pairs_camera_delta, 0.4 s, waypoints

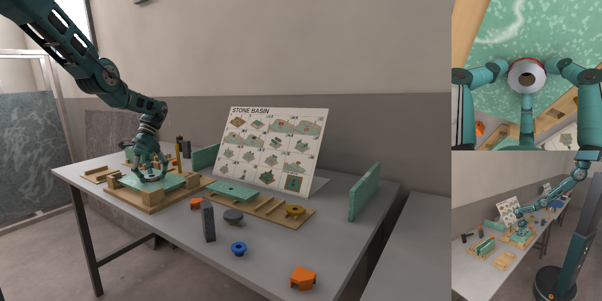R -273 91 971, 8 95 31, 59 -30 75, 57, tips 0 -37 153, 31 18 153, -32 18 153. Base. Camera 383, -7 -96 -26

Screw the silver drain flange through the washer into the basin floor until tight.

position x=+0 y=+0 z=+1 rotation rx=+0.9 ry=+6.7 rz=+2.0 grip=-24 thumb thumb_x=+0 thumb_y=+13 thumb_z=+0 index index_x=-12 index_y=-6 index_z=+0 middle middle_x=+11 middle_y=-6 middle_z=+0 | base forward=+0 left=+0 turn_left=+0.0
